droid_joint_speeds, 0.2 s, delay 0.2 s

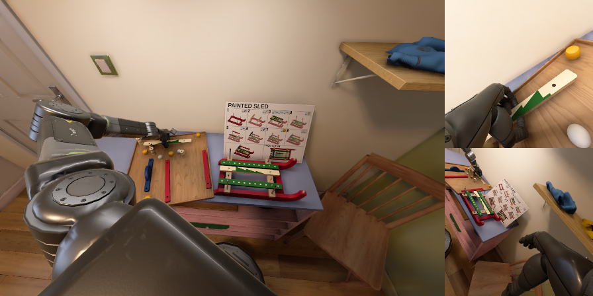R joints 73 59 -30 78 95 -103 -36, 471 -398 410, 0 0 -100, 57 82 0, 96, tips 15 -12 123, 21 106 124, 4 106 125, -13 107 122, -28 104 102. L joints 65 82 -111 76 43 -21 79, 370 653 9, 0 0 -100, -78 -63 0, 11, tips 18 -28 106, 18 -65 108, 6 -44 65, -10 -41 57, -22 -41 52. Torso joints 368. Base. Head 34 49. Camera 58 45 658, 54 37 -75, 57 -82 0

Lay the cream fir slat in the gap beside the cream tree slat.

[0.00, -0.01, 0.00, -0.01, -0.01, 0.00, 0.00, 0.00, 0.000, 0.000, 0.000, 0.000, 0.000, 0.000, 0.000, 0.000, 0.000, 0.000, 0.000, 0.000, 0.000, 0.000, 0.000, 0.10, 0.41, 0.23, 0.69, 0.90, 0.12, -1.89, 1.00, 0.000, 0.000, 0.000, 0.000, 0.000, 0.000, 0.000, 0.000, 0.000, 0.002, -0.008, -0.003, 0.000, 0.000, 0.000, 0.000, 0.000, 0.000, 0.00, 0.00, 0.00]
